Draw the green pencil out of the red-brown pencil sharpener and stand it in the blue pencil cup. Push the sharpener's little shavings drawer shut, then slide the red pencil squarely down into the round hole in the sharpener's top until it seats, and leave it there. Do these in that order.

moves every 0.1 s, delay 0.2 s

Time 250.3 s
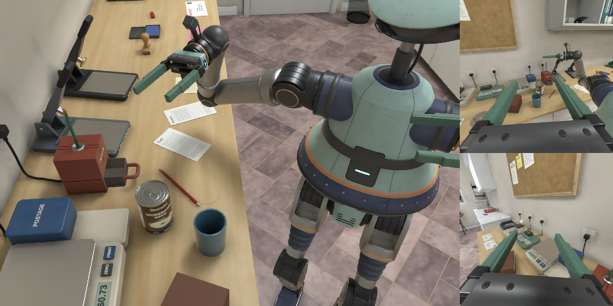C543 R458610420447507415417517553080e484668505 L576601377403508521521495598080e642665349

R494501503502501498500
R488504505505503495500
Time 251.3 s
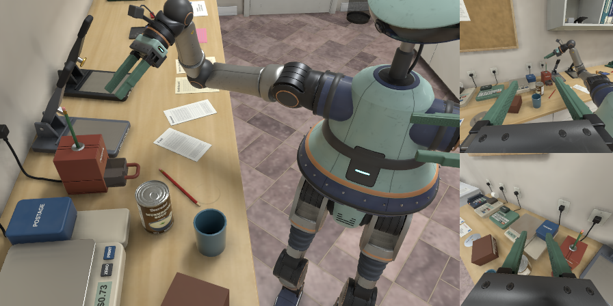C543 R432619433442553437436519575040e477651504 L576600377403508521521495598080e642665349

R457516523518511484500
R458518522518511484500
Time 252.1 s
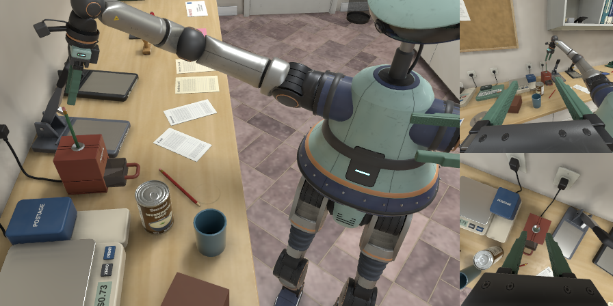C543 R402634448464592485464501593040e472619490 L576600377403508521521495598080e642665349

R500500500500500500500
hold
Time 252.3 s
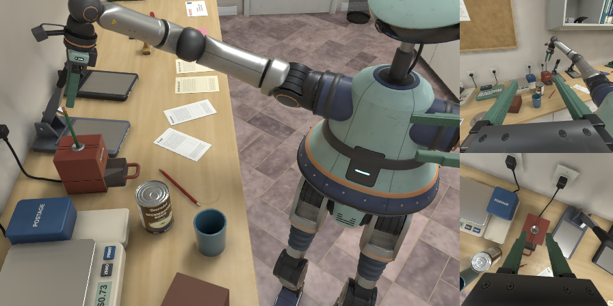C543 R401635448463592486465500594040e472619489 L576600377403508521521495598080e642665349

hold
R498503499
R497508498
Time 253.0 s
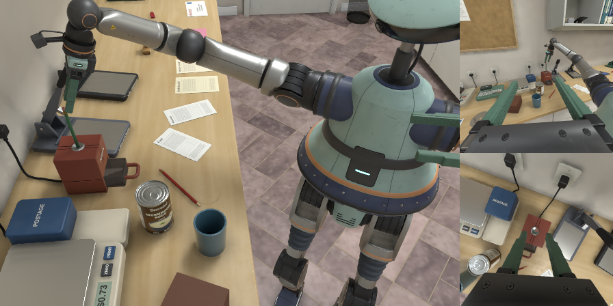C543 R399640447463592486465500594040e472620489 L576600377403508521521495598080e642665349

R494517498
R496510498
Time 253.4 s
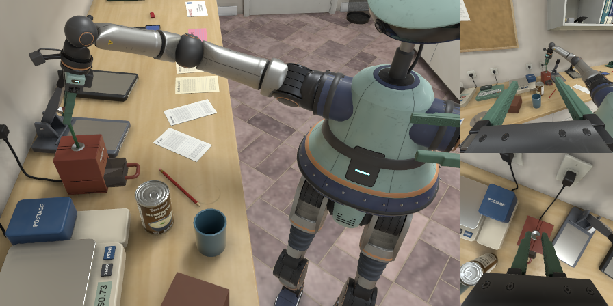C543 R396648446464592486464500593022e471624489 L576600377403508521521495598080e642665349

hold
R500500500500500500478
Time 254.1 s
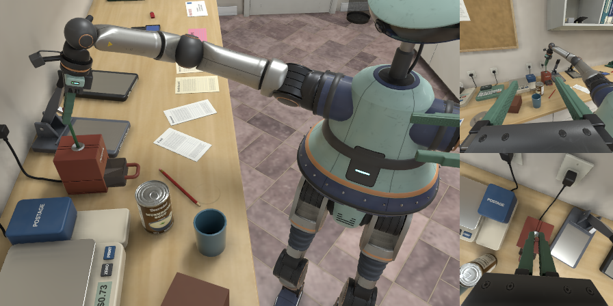C543 R395649446463592486464500593008e471624489 L576600377403508521521495598080e642665349

hold
R500494499
R500485499
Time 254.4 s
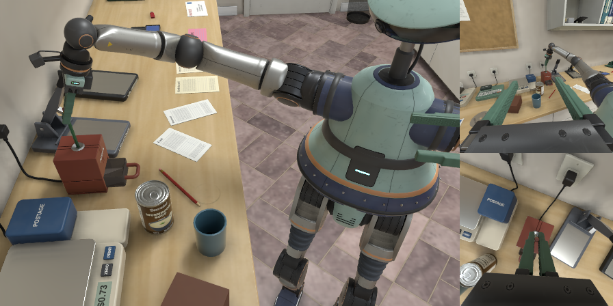C543 R395649446463592486464500593007e471624489 L576600377403508521521495598080e642665349

R500471499
R502460499
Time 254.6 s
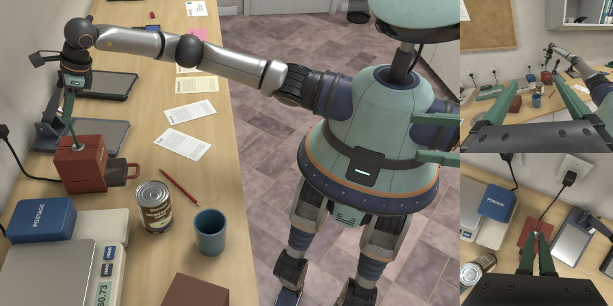C543 R395648446464592486464500593007e471623489 L576600377403508521521495598080e642665349

R508456496
R517460491498500500500
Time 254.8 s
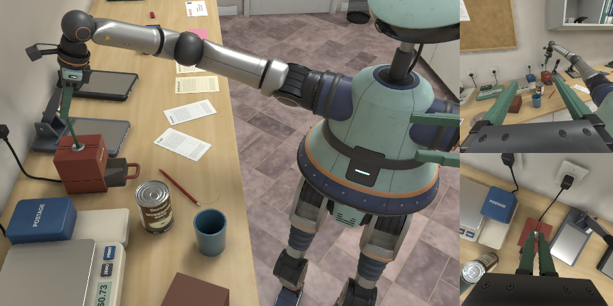C543 R395643446464592486464499593007e471620486 L576600377403508521521495598080e642665349

R531478483497500499500e501500505
R543497479497500498500
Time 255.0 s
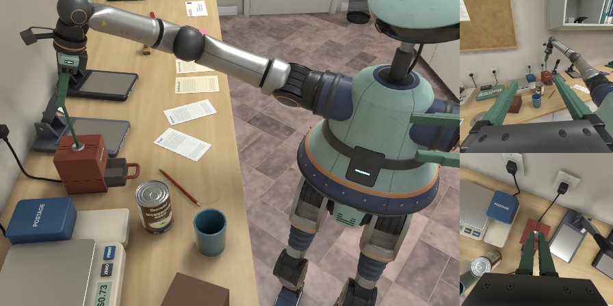C543 R398631445463592486464500593007e473612482 L576600377403508521521495598080e642665349

R547507478497501498500
R549507476496500498500
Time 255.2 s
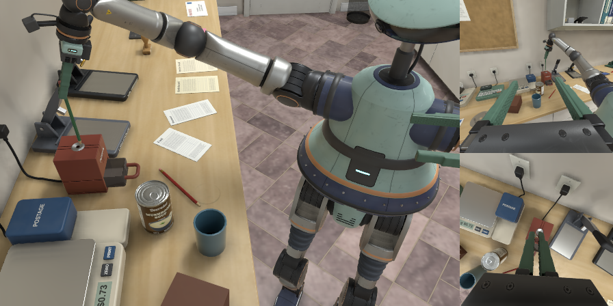C543 R403627442464592484464502593007e473613483 L576600377403508521521495598080e642665349

R550507475496500498500
R549508476496500497500
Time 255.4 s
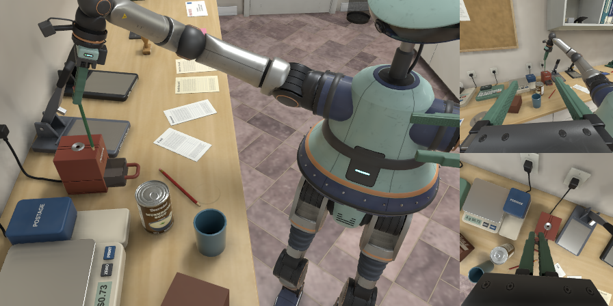C543 R415628436464592482464505593007e472619489 L576600377403508521521495598080e642665349

R549508476497500497500
R549507476497500498500
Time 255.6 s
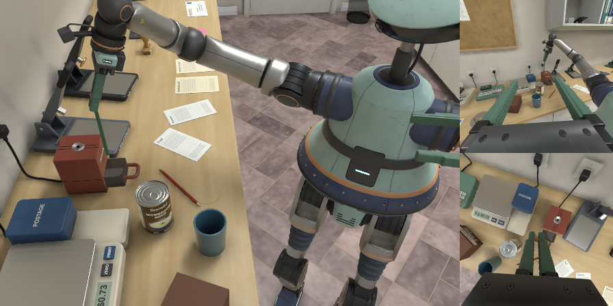C543 R426629430465591479464508593007e472621491 L576600377403508521521495598080e642665349

R550507475496500498500e499501497
R549507475496500498500e499498495
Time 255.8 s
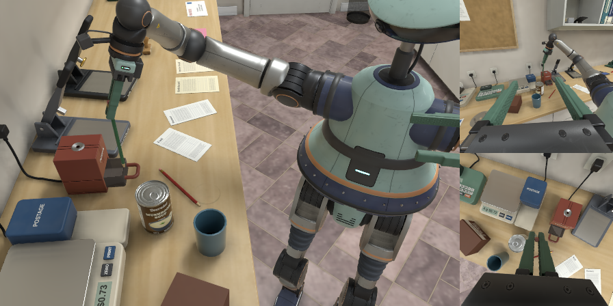C543 R434630426466591477464510593007e472621491 L576600377403508521521495598080e642665349

R548508476497499497500e499495493
R549508476497499497500
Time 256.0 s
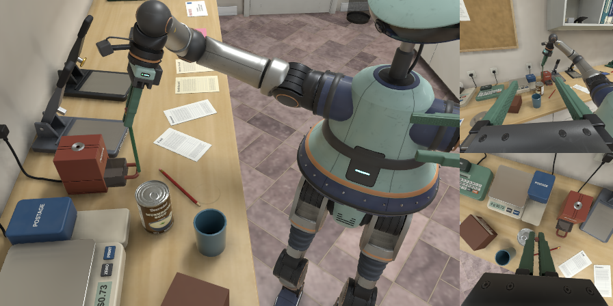C543 R445631421467591475465512593007e472621491 L576600377403508521521495598080e642665349

R549508475496500498500
R548509476496500498500
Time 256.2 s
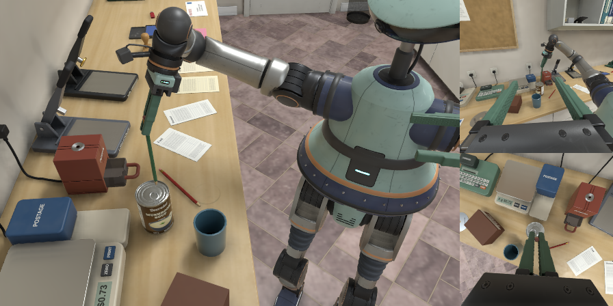C543 R455633416468591473464515592007e472620489 L576600377403508521521495598080e642665349

R544511478497500498500
R538513481497500498500
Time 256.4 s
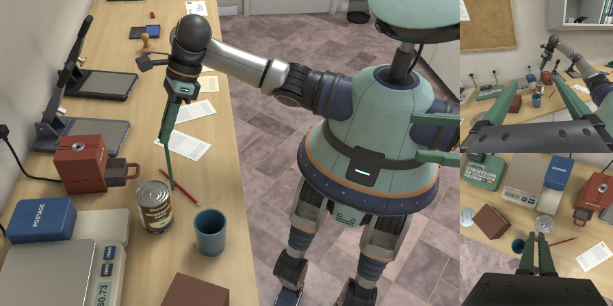C543 R465634411469590471465518592007e472617487 L576600377403508521521495598080e642665349

R526513487
R513511494499499499500
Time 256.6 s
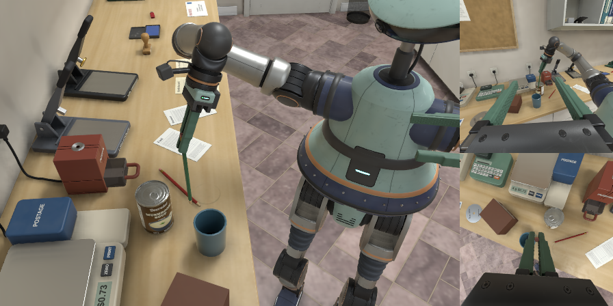C543 R475637406470590469465520591007e473614484 L576600377403508521521495598080e642665349

R504507498e498504499
Re498505499
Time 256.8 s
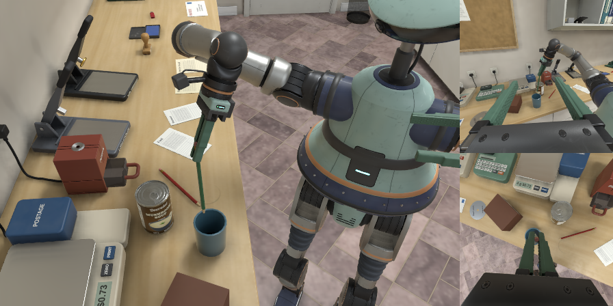C543 R482640402470590467465522591007e473612482 L576600377403508521521495598080e642665349

hold
hold
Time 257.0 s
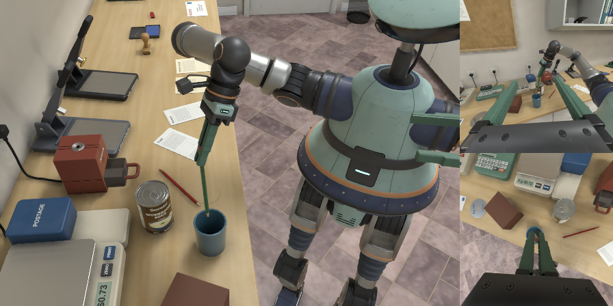C543 R483641402471590467465522591007e473612482 L576600377403508521521495598080e642665349

R500506501
R500514501
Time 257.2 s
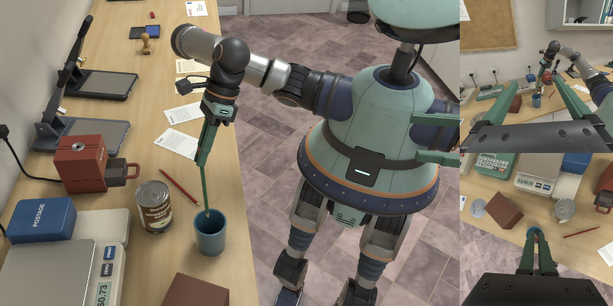C543 R483641402471590467465522591007e472613482 L576600377403508521521495598080e642665349

R501526502
R501536502
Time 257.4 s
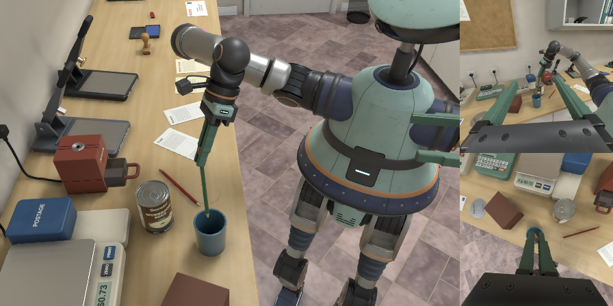C543 R483642402471590467465522591007e472613482 L576600377403508521521495598080e642665349

R501540501499500500500
R500540501
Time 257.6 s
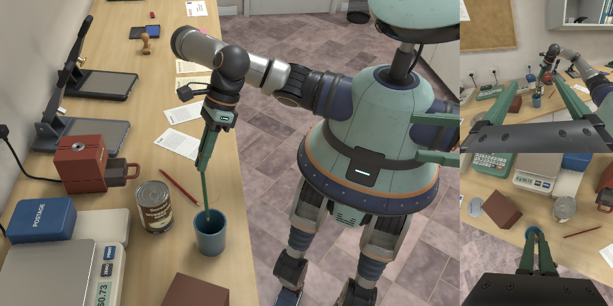C543 R483647402471590467465522591007e472616483 L576600377403508521521495598080e642665349

R500530500
R500519500
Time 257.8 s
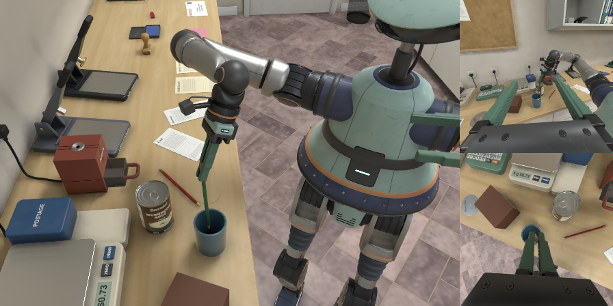C543 R483656403471590467465523591007e471619485 L576600377403508521521495598080e642665349

R500509500
hold
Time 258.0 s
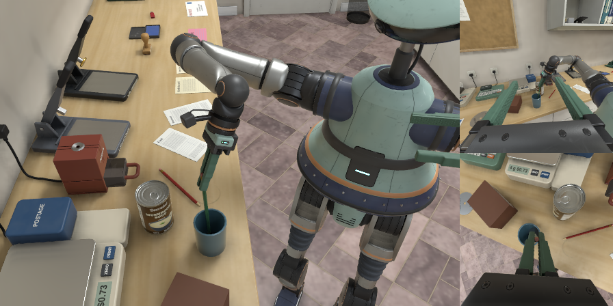C543 R483663403471589466465523591007e471622486 L576600377403508521521495598080e642665349

hold
hold
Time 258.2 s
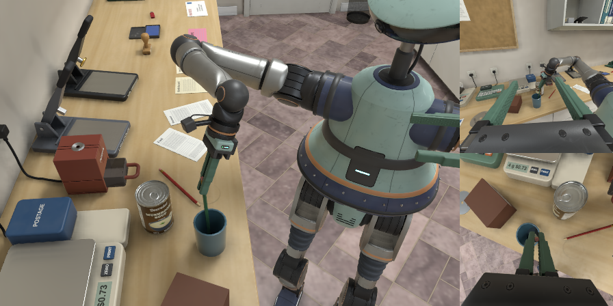C543 R483666402471589466465523591007e471623486 L576600377403508521521495598080e642665349

R500501500
R500502500
R500504500
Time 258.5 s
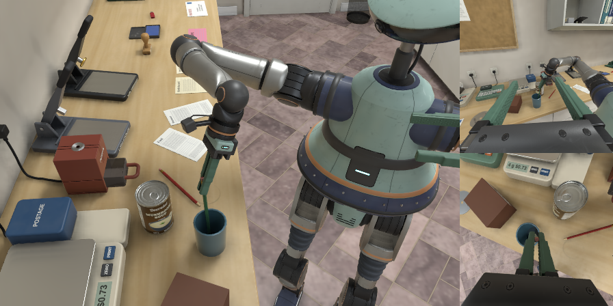C543 R483666403471589466465523591007e471623486 L576600377403508521521495598080e642665349

R500505500
R500505500
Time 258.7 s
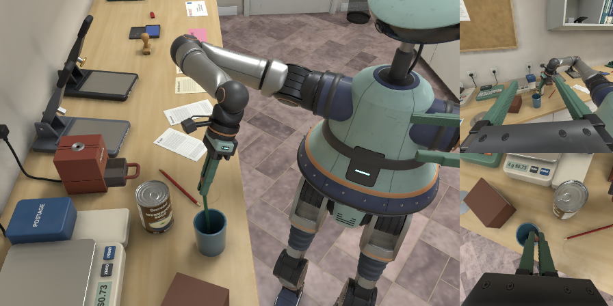C543 R483667403471589466465523591007e470623486 L576600377403508521521495598080e642665349

R500504500
R500500500
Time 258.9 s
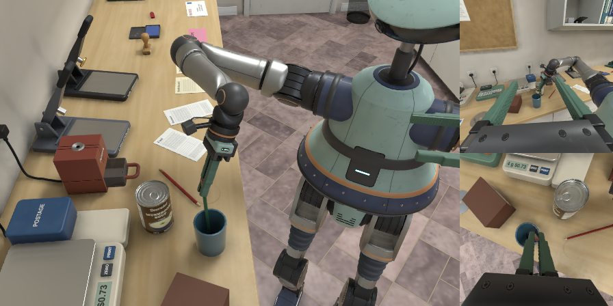C543 R483667403470589466465523591007e470623486 L576600377403508521521495598080e642665349

hold
hold
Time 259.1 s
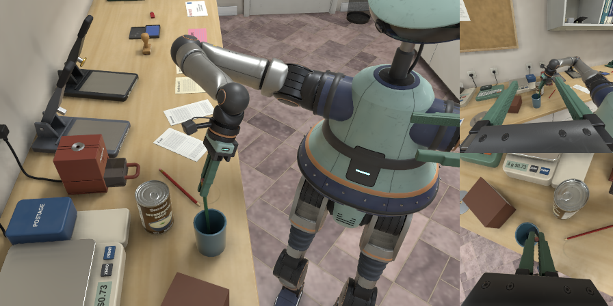C543 R483667403470589466465523591007e470623487 L576600377403508521521495598080e642665349

hold
hold
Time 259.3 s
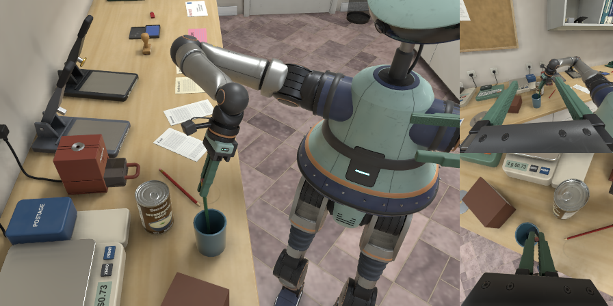C543 R483667403471589466465523591007e471623486 L576600377403508521521495598080e642665349

hold
R500500500500500500527
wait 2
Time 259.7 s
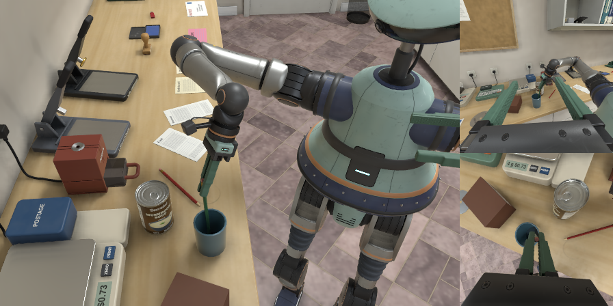C543 R483667403471589466465523591007e470623486 L576600377403508521521495598080e642665349

hold
hold
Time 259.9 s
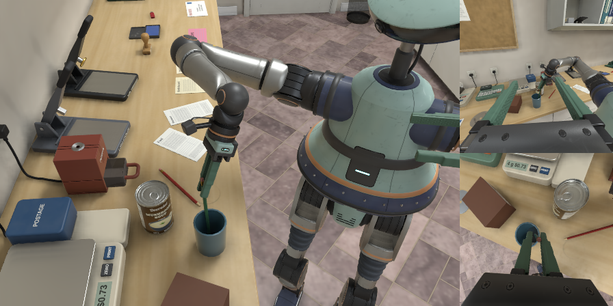C543 R483667403471589466465523591020e470623486 L576600377403508521521495598080e642665349

hold
R501498501
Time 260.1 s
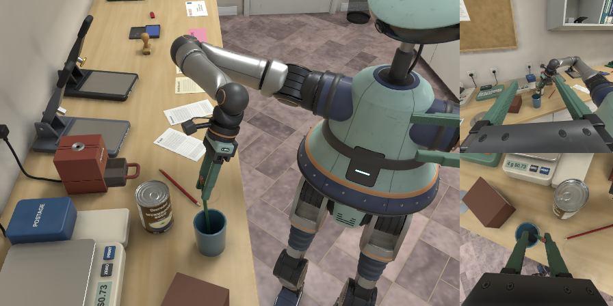C543 R483667403471589466465523591034e470623486 L576600377403508521521495598080e642665349

R502492503
R505483506
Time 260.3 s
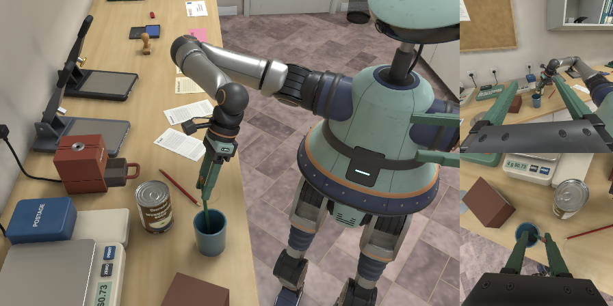C543 R483667403471589466465523591034e470623486 L576600377403508521521495598080e642665349

R508472511
R503469518501501500500
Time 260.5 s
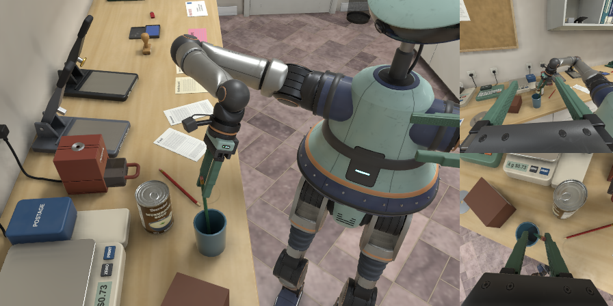C543 R483665403471589466465523591034e471623487 L576600377403508521521495598080e642665349

R487480528503503500500
R470496534505505500466
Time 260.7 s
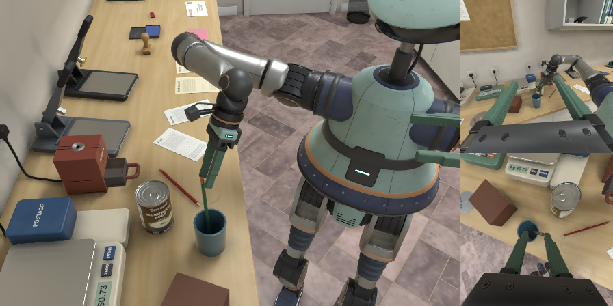C543 R485658406471589466465523591034e471622487 L576600377403508521521495598080e642665349

R462507535505506499500
R459511535505506500500
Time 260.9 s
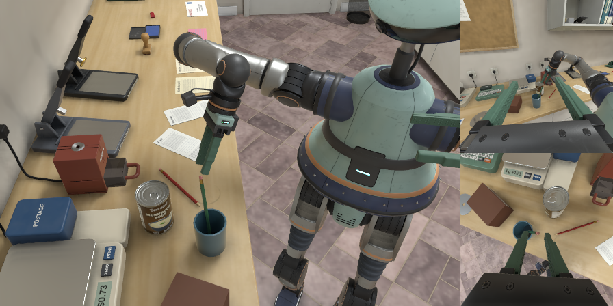C543 R481655413470590469467521592034e472624491 L576600377403508521521495598080e642665349

R458512535506506500500
R458513535506506500500
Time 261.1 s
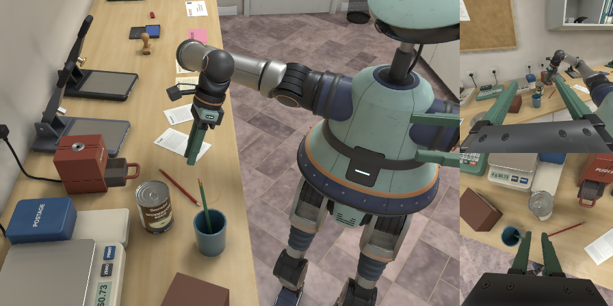C543 R473657421470592473472518594017e473631496 L576600377403508521521495598080e642665349

R459515534506506501500e510524517
R460518533506506501500e510521514
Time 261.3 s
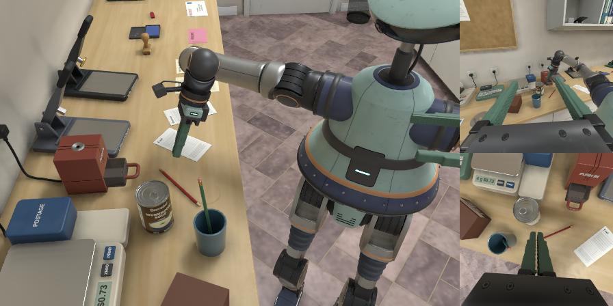C543 R464660428469593479476514596000e474639501 L576600377403508521521495598080e642665349

R461524532506506501500e511520514
R465530529505506501500
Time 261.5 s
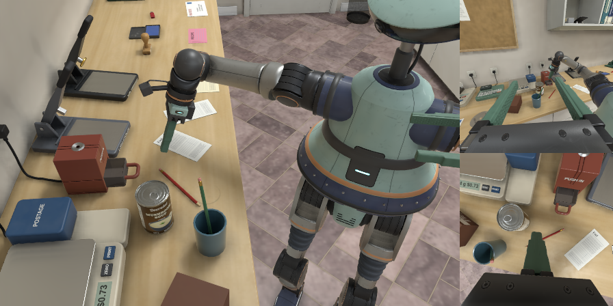C543 R453664437468594485481509598000e477647506 L576600377403508521521495598080e642665349

R471537525505506501500
R478542519504505500500
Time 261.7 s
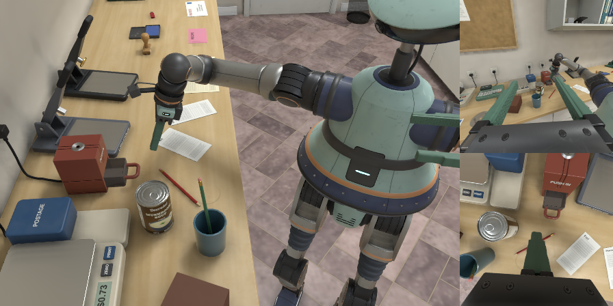C543 R447669442468594489484506599000e479649507 L576600377403508521521495598080e642665349

R486544512503503500500
R493539506502502501500
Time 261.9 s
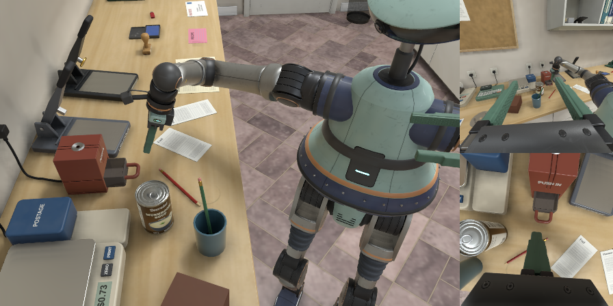C543 R441678447467594494488503599000e481653510 L576600377403508521521495598080e642665349

R498528502501502501500
R500517501
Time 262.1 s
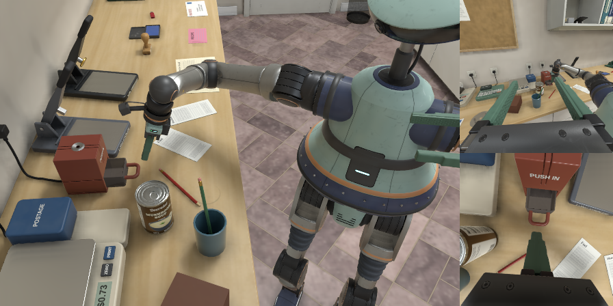C543 R439687450467594496490501600000e484656512 L576600377403508521521495598080e642665349

R500507500
hold
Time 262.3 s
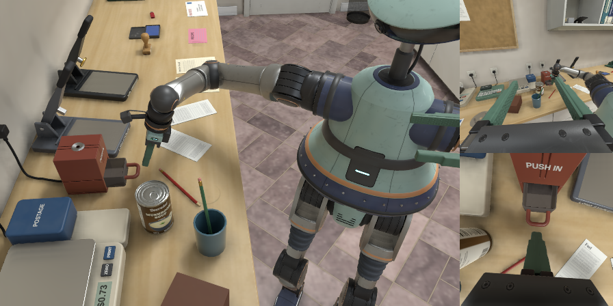C543 R438693450467594497492500600000e485657513 L576600377403508521521495598080e642665349

hold
R499505500
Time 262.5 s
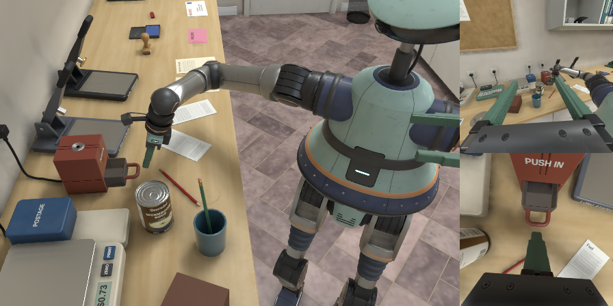C543 R438694450467594497492500600000e486658514 L576600377403508521521495598080e642665349

R498511500
R494518500
R489521500
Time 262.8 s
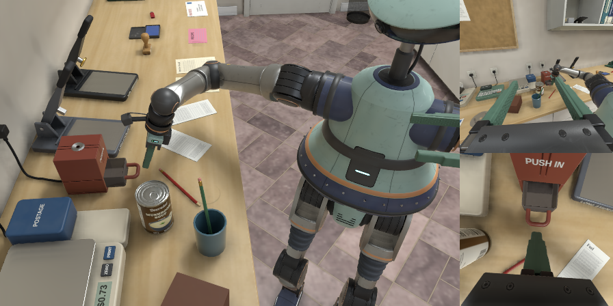C543 R438694450467594497492500600000e486658514 L576600377403508521521495598080e642665349

R483515499e496493498
R478506498
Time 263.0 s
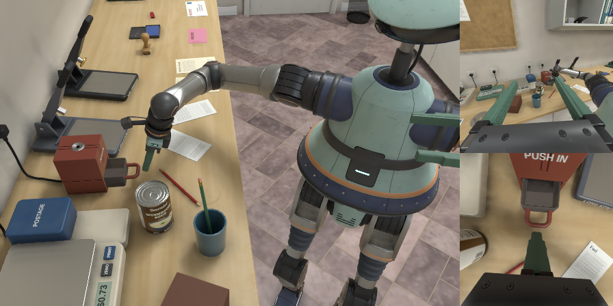C543 R437698450467594497492500600000e486659514 L576600377403508521521495598080e642665349

R476500498
R475500498
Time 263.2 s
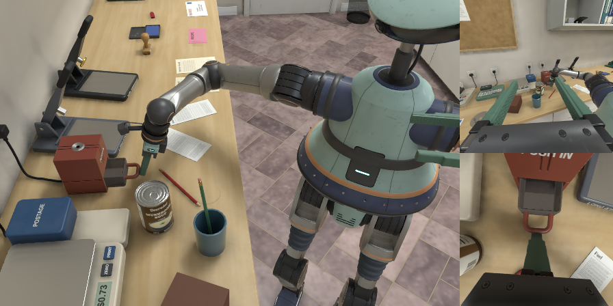C543 R434702450467594497492500600000e485657514 L576600377403508521521495598080e642665349

R479499498
R485499499
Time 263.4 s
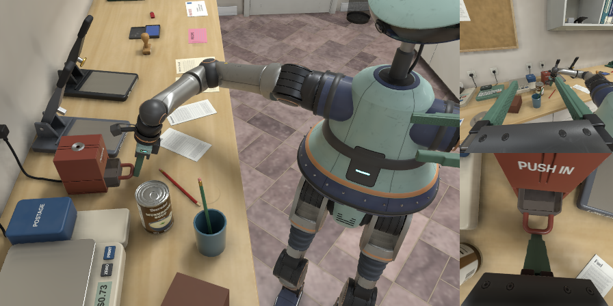C543 R429702449467594497492500600000e483655512 L576600377403508521521495598080e642665349

R492499500
hold
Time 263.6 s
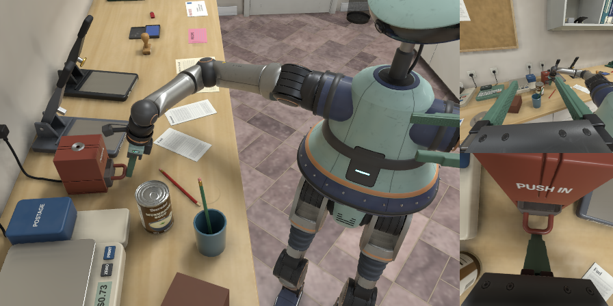C543 R424702449467594497492500600000e482653510 L576600377403508521521495598080e642665349

hold
hold
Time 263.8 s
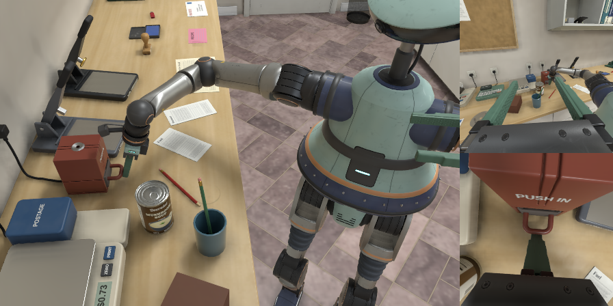C543 R422702449467594497492500600000e481652509 L576600377403508521521495598080e642665349

R499499500
R498499500
R497499500
R497499500
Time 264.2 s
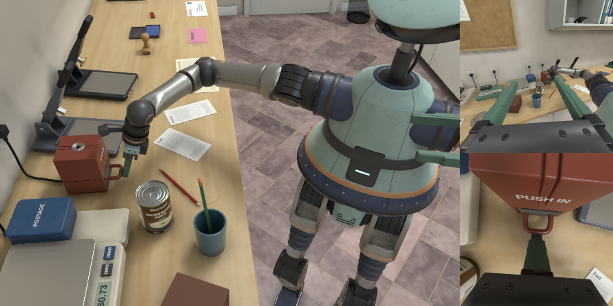C543 R422702449467594497492500600000e481652509 L576600377403508521521495598080e642665349

R497499500
R497499500
